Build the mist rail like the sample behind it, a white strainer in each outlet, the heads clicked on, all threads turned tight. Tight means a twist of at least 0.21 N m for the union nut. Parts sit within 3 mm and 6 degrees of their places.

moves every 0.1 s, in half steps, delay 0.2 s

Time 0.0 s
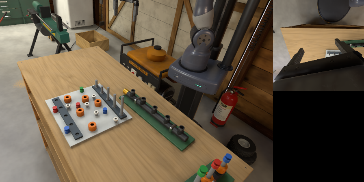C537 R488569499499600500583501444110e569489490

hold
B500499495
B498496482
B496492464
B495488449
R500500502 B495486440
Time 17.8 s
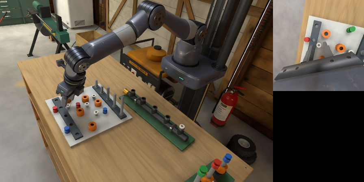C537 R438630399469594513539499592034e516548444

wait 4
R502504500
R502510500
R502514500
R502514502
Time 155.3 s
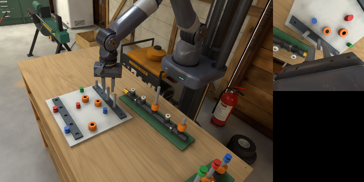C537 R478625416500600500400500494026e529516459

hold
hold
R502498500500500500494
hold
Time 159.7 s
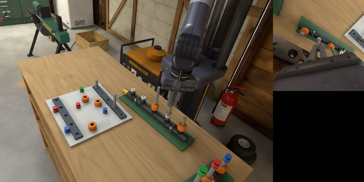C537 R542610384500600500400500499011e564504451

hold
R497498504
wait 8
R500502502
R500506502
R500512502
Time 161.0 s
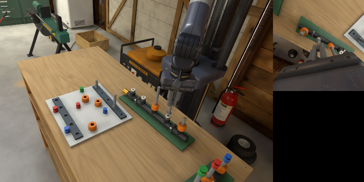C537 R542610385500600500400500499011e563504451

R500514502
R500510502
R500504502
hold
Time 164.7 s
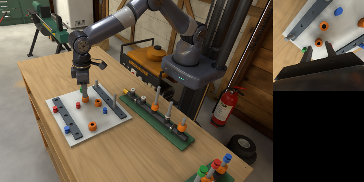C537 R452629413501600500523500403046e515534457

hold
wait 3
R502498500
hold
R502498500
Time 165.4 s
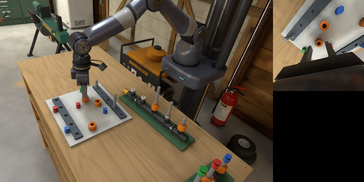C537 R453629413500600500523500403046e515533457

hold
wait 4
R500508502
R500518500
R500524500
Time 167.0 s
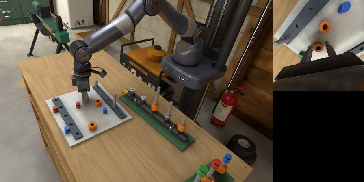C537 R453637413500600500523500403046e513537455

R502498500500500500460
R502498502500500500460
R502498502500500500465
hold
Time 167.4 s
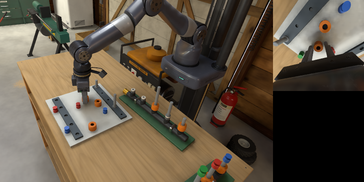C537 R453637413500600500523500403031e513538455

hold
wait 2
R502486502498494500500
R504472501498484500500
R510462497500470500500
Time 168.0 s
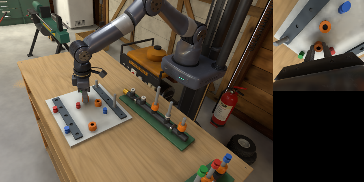C537 R453637413500600500523500403029e513537456

R519460495500458500500
R527458494500448500500
R533458492500444500500
R540458489500442500500
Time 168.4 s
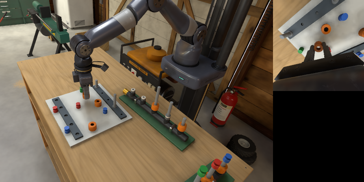C537 R455629412500600500547500412029e517531456

R542460488500440500500
R542462488500440498500
R544464488500442498500
R544466488500442500500
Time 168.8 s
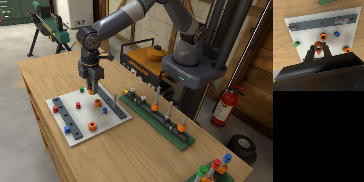C537 R464620409500600500581500441029e524523456

R544466488500442500500
R544468488500442500500
R546470488498440500500
R548470486498440498500
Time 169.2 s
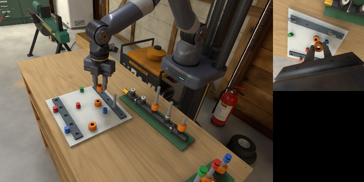C537 R473613406500600501598500481029e531516457

R548470486500442498500
R548470486500442500500
R548470486500442500500
R548474488500442500500
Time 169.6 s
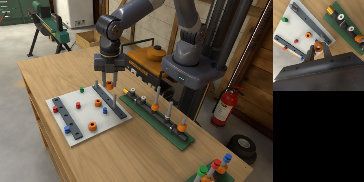C537 R484607403500600500597500526029e538511457

R548476486500440500500
R548476486498440498500
R550476487500440498500
R550476487500442500500
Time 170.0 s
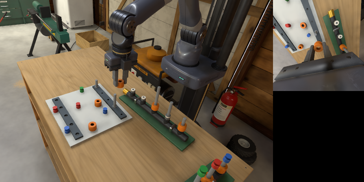C537 R494602399500600500576500565029e544507458

R551478485500442500500
R550480487498442500500
R550482487498442498500
R551484485500442498500
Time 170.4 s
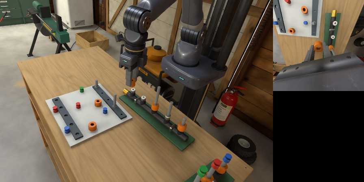C537 R505597396500600500540500592029e551503459

R553486485500442500500
R552488487500442500500
R553490485498440500500
R555494485498440498500
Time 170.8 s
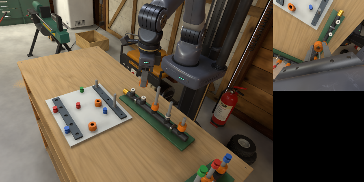C537 R516594392500600500497500600029e556501459

R555498485500442498500
R553502485500442500500
R551508485498442500500
R548516486498442500500
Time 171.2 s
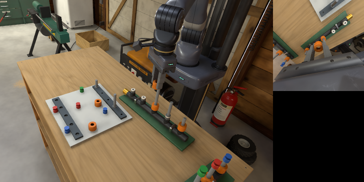C537 R528593389500600500453500588029e561500458

R546524488500444500500
R535528493500454500500
R525528495500466498500
R514524498500480498500
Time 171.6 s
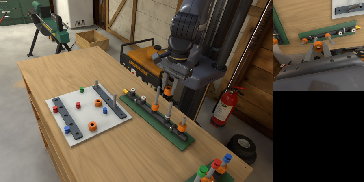C537 R539598385500600500421500561029e564501456

R508518499
R504508501
hold
hold
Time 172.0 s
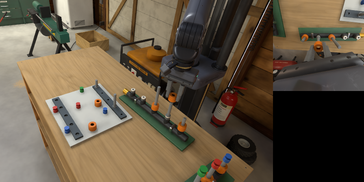C537 R542603384500600501414500551029e564502454

hold
hold
hold
R497498504
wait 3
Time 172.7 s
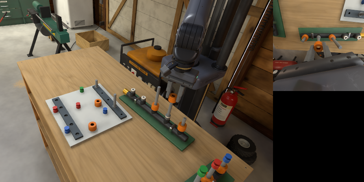C537 R541603384500600500414500551029e564502454

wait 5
R499506504
R501514504
R502524502
R500532502
R500528502
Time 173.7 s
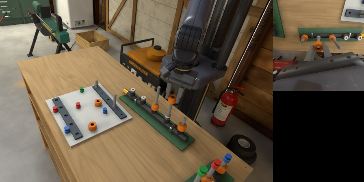C537 R542606384500600500414500551029e564503453

R499520504
R500510502498500502500
R500502502
R499498504500500500500
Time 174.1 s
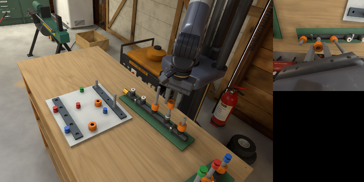C537 R541611384500600500414500551029e563504451

R499498504
hold
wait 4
R500520502
R502542502
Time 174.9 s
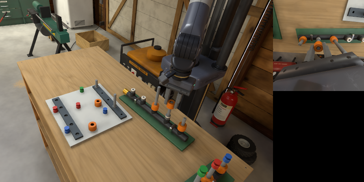C537 R541611384500600500414500551029e563504451

R502552502
R500548502
R500532502
R500518502
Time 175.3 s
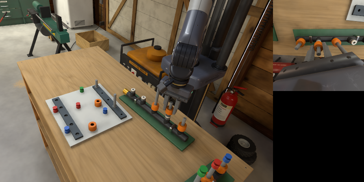C537 R542621384500600500414500551029e562508446

R500510502
R500510502
hold
hold
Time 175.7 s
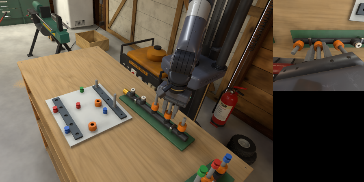C537 R542625384500600500414500551029e561510444

R500500502500546500500
R500500502500592500500
R500500502500610500500
R500500502500612502500
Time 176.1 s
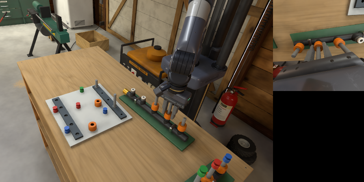C537 R542625385500600500436500577029e561510444

R500500502500612502500
R500500502500612500500
R500500502502610500500
R500500502502612500500
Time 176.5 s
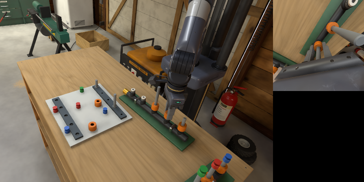C537 R542625385500600500514500599029e561510444

R500500502502612500500
R500500502502610500500
R500500502502612500500
R500500502502612500500
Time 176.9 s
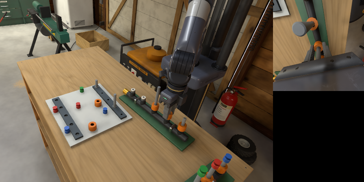C537 R542625385500600500583500556029e561510444

R500500502502612500500
R500500502500612500500
R500500502500612500500
R500500502500610500500
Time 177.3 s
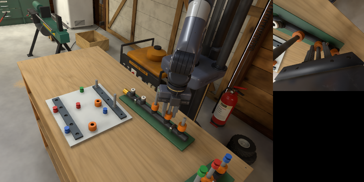C537 R542625385500600500597500476029e561510444

R500500502500612502500
R500500502500612502500
R500500502502612500500
R500500502502612500500
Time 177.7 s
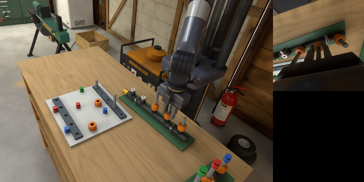C537 R542625385500600500547500412029e561510444

R500500502502612502500
R500500502502612502500
R500500502502612500500
R500500502502612500500
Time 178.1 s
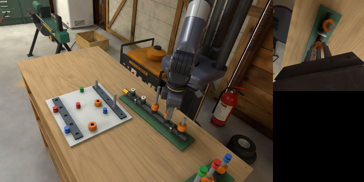C537 R542625384500600499466500406029e561510444

R500500502502612500500
R500500502502612500500
R500500502502610500500
R500500502500604500500
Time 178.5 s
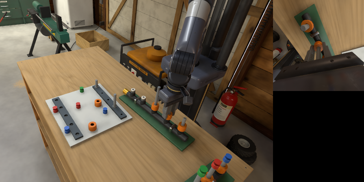C537 R542625384500600500407500462029e561510444

R500500502500566500500
hold
R500500502500504500500
hold
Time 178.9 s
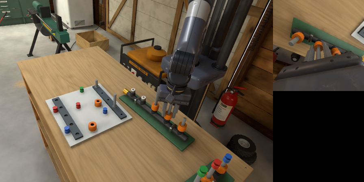C537 R542625384500600500401500511029e561510444

hold
R500500502500500500510
R500500502500500500508
hold
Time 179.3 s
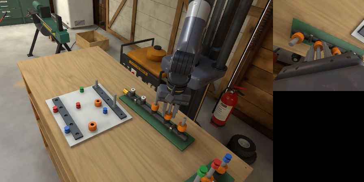C537 R542625384500600500401500512029e561510444

hold
R500498502500492500500
R500498502500452500500
R500496502500412500500
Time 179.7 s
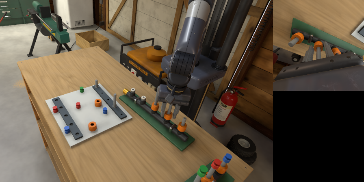C537 R542625384500600500400500509037e561510444

R500496502498394498500
R500498502498390498500
R499498504500388500500
R499498504500388500500
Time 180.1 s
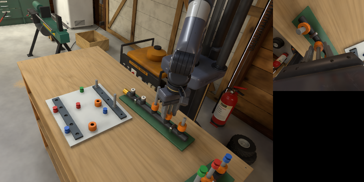C537 R542625384500600500420500441037e561510444

R502498502500388500500
R500498502500388498500
R500498502500388498500
R500500502498388498500
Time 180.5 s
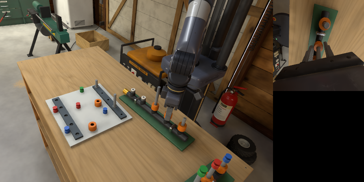C537 R542625384500600500491500400037e561510444

R499500504498388500500
R499498504500390500500
R500498502500390500500
R500498502500390500500
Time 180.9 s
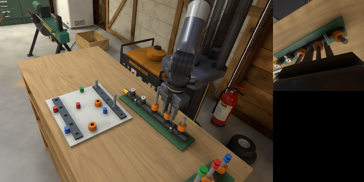C537 R542625385500600500568500427037e561510444

R500498502500388500500
R500498502500388498500
R500498502500388498500
R500498502500390500500
